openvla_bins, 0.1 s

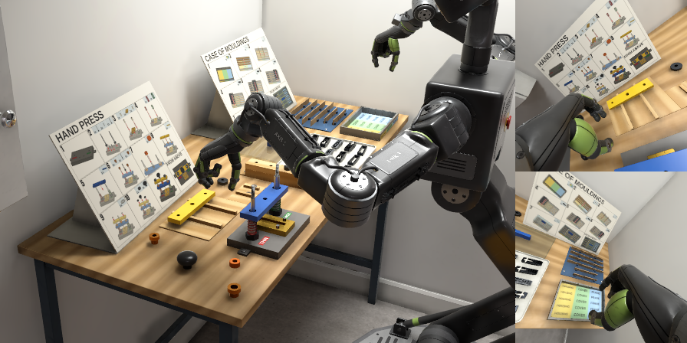R 395 -332 2089, -3 91 42, -69 -32 65, 27, tips 15 18 125, 15 75 126, 7 44 74, -10 40 66, -21 39 60. L -86 27 1531, -2 91 41, 95 15 -28, 39, tips 15 -19 124, 24 -74 125, 7 -74 125, -10 -40 66, -21 -39 60. Base. Camera 828, 2 -90 -43

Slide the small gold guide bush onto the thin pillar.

128 128 128 128 128 128 72 128 128 128 128 128 128 128 128 128 128 128 128 128 128 128 110 137 127 129 124 126 76 127 134 129 129 125 128 128 126 129 128 128 129 128 128 129 128 128 128
